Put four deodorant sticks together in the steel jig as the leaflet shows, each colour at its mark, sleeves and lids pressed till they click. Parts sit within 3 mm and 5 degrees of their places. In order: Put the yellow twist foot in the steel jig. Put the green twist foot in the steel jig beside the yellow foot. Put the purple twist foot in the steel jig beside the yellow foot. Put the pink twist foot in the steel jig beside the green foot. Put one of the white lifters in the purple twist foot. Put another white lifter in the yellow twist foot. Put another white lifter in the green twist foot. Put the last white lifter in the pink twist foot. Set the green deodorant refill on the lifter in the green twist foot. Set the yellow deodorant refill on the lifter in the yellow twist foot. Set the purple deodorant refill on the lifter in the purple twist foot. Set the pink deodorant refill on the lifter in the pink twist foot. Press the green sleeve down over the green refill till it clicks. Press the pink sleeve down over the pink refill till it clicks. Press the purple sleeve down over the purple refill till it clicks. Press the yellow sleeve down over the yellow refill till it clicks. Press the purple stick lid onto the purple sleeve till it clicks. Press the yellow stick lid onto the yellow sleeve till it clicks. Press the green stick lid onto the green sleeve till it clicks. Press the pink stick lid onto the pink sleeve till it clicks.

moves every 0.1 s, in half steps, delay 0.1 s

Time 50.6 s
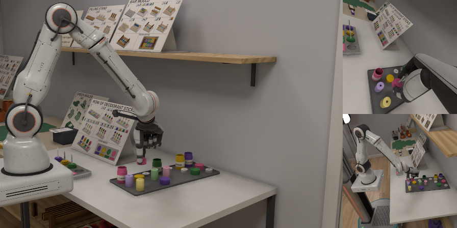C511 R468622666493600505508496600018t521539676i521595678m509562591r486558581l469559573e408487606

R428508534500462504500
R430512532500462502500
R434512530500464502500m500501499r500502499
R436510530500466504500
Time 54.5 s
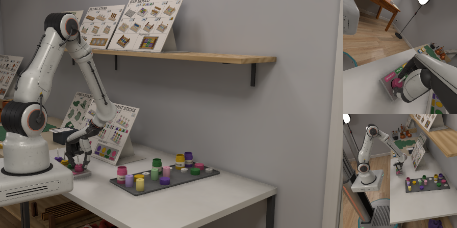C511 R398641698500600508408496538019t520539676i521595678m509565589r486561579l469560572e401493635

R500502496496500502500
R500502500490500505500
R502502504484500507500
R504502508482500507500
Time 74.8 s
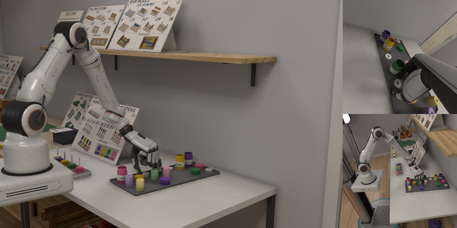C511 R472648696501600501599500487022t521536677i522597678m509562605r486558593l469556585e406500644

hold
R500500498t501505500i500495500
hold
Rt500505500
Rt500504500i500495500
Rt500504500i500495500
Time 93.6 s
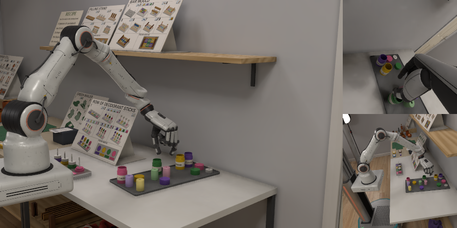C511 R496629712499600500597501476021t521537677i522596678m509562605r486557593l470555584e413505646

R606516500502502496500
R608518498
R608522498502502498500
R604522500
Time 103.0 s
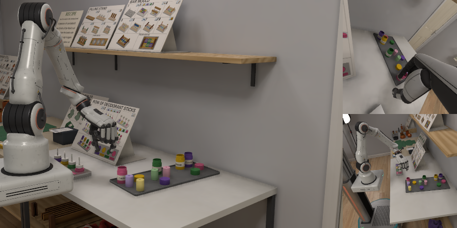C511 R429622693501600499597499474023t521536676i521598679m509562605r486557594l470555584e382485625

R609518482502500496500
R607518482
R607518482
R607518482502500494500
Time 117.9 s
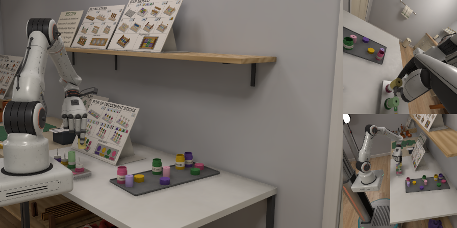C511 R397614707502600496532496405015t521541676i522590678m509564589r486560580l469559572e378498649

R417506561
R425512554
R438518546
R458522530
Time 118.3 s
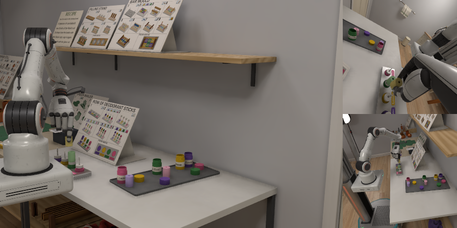C511 R380616719502600496532495405015t521541676i522590678m509564589r486560580l469559572e371506659

R477522515
R492516504
hold
R500502498502502502500
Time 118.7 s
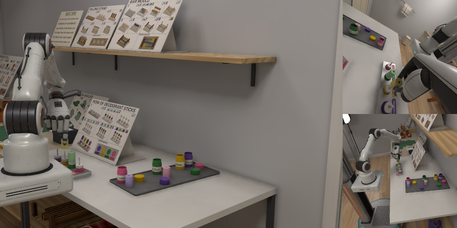C511 R375620723502600496533496406015t521541676i522590678m509564589r486560580l469559572e369511663

hold
R502498498
hold
hold
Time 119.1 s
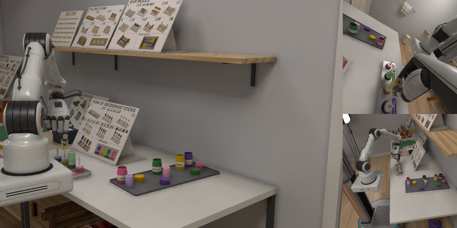C511 R375620723501600497532497405015t521541676i522590678m509564589r486560580l469559572e369511663

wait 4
R502498496
hold
hold
hold
R498506496
R498512494502500500500
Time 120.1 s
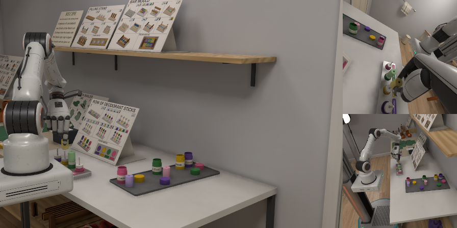C511 R375620723501600497532497405015t521541676i522590678m509564589r486560580l469559572e369510663

R498514496
R498514498
R500526498
R502534498
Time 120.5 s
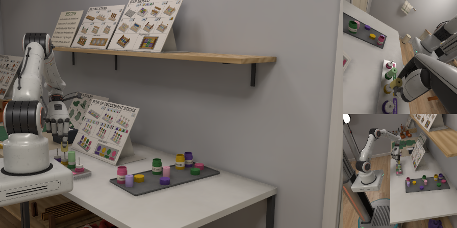C511 R375623723501600498532498405015t521541676i522590678m509564589r486560580l469559572e369511663

R502530498
R500522498
R500510498
hold
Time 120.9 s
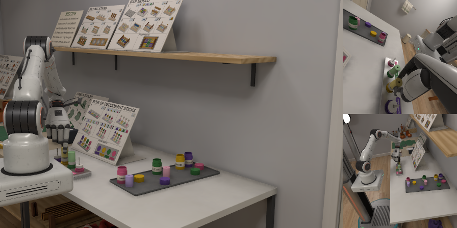C511 R375630723501600498531497405014t521541676i522590678m509564589r486560580l469559572e369514666

hold
R500498498t501507499i501494499
R500500498t500502500i500498500
Rt500499500i500501500
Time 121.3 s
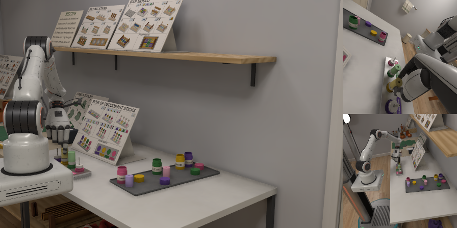C511 R375631723501600498532498405015t521541676i522590678m509564589r486560580l469559572e369514666

Rt500498500
R500496498t500498500i500501500
R500490498t500498500i500502500
R500470498t500497500i500504500
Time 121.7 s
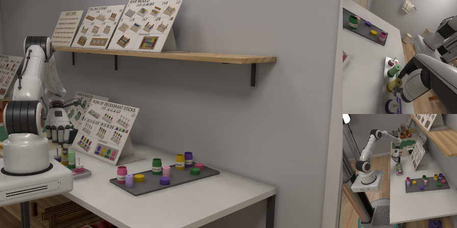C511 R375630723501600498532498405018t521539677i522592678m509564589r486560580l469559572e369514666

R506450494
R529444476500504500500i500503500m500499506r500500504l500500503
R556454459500508500500i500502500m500499508r500498505l500499505
R577476446500512500500i500502500m500499508r500497510l501496506
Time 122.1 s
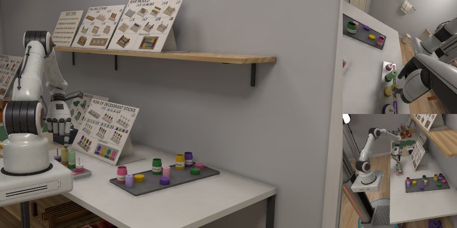C511 R379621719501600498530498405022t521536677i522596678m509563592r486560582l469559574e370509662

R585498439498514500500m500497507l501497507
R589508437498516500500m500498506r500500505l500500504
R589508437498516500500m500499505r500500503l500501504
R588508435498516498500r500500503l501500503
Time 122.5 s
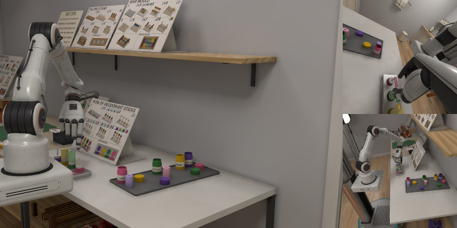C511 R397620707500600499519499402022t521536676i522598678m509560601r486558590l469556581e379501653

R588508435498518498500m499501503l501499503
R588508435498520498500r500500502
R588508435498518498500
R590508435498518498500m500501502
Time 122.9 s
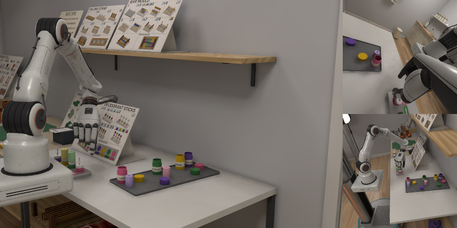C511 R417622693499600498506498400022t521536677i522598678m509561604r486557593l470556584e388497647

R589508437500518498500
R588508435500518498500m500501501
R589508437498516498500
R589508437498516498500
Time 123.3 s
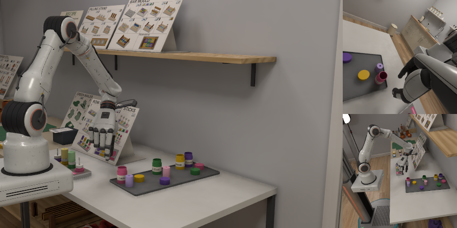C511 R436624679499600499492499400023t521536677i522598678m509561605r486557594l470556584e397496642

R585508437498514498500
R573510444498510498500
R560512457500508498500
R535514476500506498500
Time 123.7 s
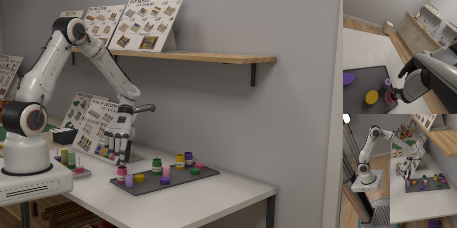C511 R453627666498600498483498402023t521536677i522598678m509562605r486557594l470556584e407497638

R513516489
R502512496
hold
hold
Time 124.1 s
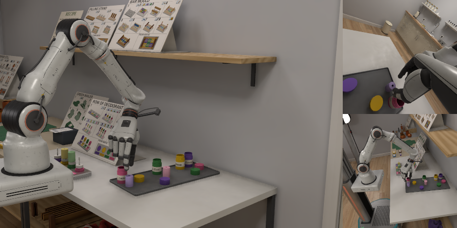C511 R457629664499600498481498402023t521536677i522598678m509562605r486557594l470556584e410498638

R502518498498500498500
R502540496
R500552496
R500548496
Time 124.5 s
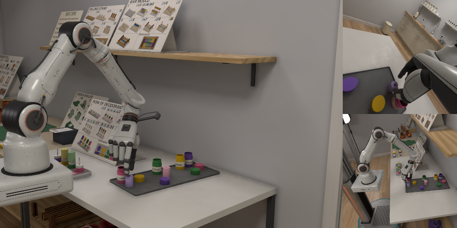C511 R457635664500600497481497402023t521536677i522598678m509562605r486557594l470556584e412501641

R500536498
R500522498
hold
hold
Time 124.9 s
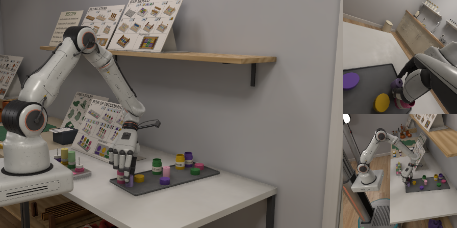C511 R457643664500600497481497402023t521536677i522598678m509562605r486557594l470556584e414505644

hold
hold
Rt500503500i499498500
Rt500505500i499495500
Ri500495500
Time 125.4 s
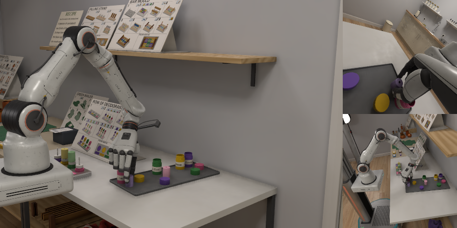C511 R457643664500600497481497402021t521537677i521597678m509562605r486557594l470556584e414505644

Rt500504500i500494500
Rt500504500i500494500
Rt500504500i500494500
Rt500502499i500497499
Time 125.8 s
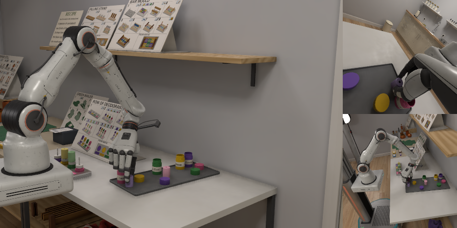C511 R457643664500600497481497402014t521541677i521592679m509562605r486557594l470556584e414505644

Rt501505498i501494498m500500497r500500498l500500498
Rt501509497i502491497m500499495r500500496l501500496
Rt501510498m500500495
R500496498t501510498i501491498m500500495r500500496l501501496
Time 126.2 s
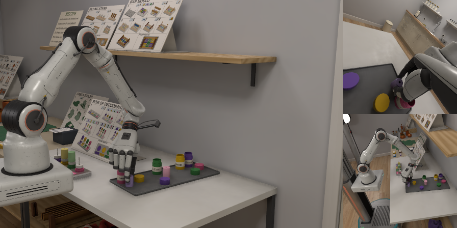C511 R457643664500600497481497402013t521541676i522590678m509561602r486557591l470556582e414505644

R500474498m500500495r500500496l501501496
R498448498r500500496
R496422500m500500496r499501496l500501497
R490410505m500500496r499501496l500501497
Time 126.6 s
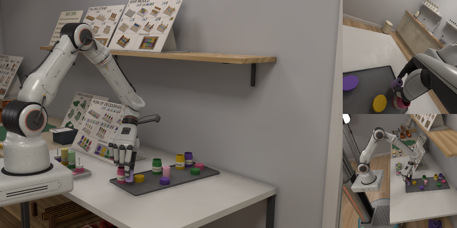C511 R457632664500600497481497402013t521542676i522590678m509562596r486557585l470557577e411499640

R467422522
R442442539m500500496r500501496l500501497
R427468552
R419486559m500501497r500502498l500501498
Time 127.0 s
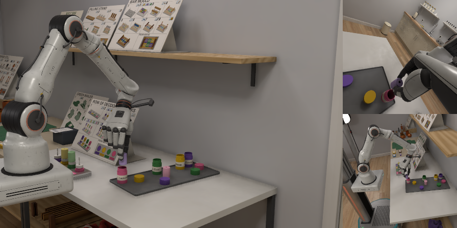C511 R448620670500600498481498402013t521542676i522590678m509562592r486558582l469558574e404495637

R415494563
R413494563m500502498r499502499
R413494561
R415494559
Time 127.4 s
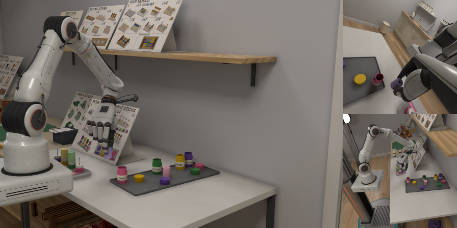C511 R430618684501600497481497402014t521542676i522590678m509563589r486560580l469559573e397496642

R417492561
R415492561
R413494561
R415494561
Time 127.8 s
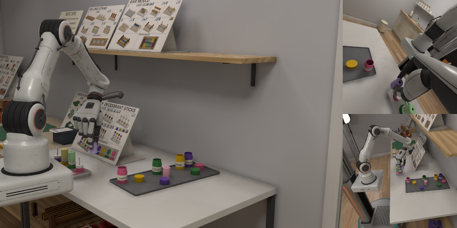C511 R412616698500600496481496402014t521542676i522590678m509564588r485560580l469559573e391499648

R415494561
R415492561
R415492561
R415494561
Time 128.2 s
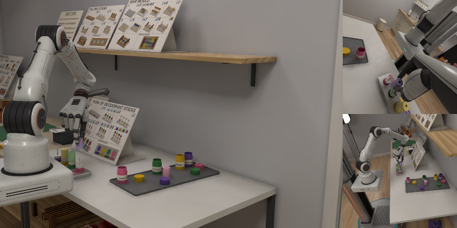C511 R393615712500600496481496402014t521542676i522590678m509564588r485560580l469559573e384504656

R415494561
R417494561
R417494561
R419500557
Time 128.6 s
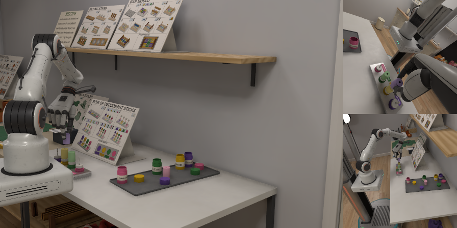C511 R375613726500600496481496402014t521542676i522590678m509564588r485560580l469559573e377512664

R438516544
R461532526
R483532511
R494524502
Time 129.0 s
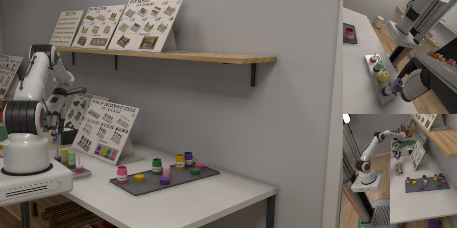C511 R364618734500600496481496402014t521542676i522590678m509564588r485560580l469559573e372522672

R500512500
R502504498
hold
hold
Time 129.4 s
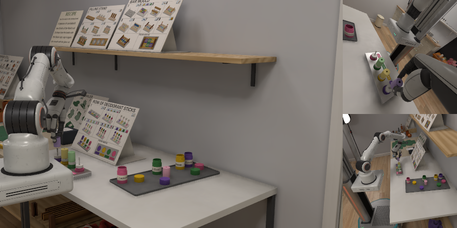C511 R363620734499600497481497402014t521542676i522590678m509564588r485560580l469559573e371524673

hold
R502506498
R502516500502500502500
R502528498
R500534498
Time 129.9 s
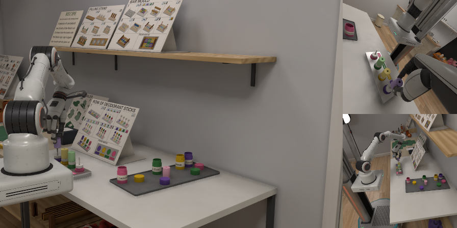C511 R364622735499600497481497402014t521542676i522590678m509564588r485560580l469559573e372524673

R500534498
R500526498
R500516498
hold
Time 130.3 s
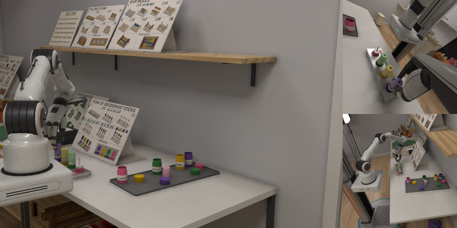C511 R364630735499600497481497402014t521542676i522590678m509564588r485560580l469559573e372527675

hold
hold
Rt501507498i500493498
R502500498t500502500i500498500
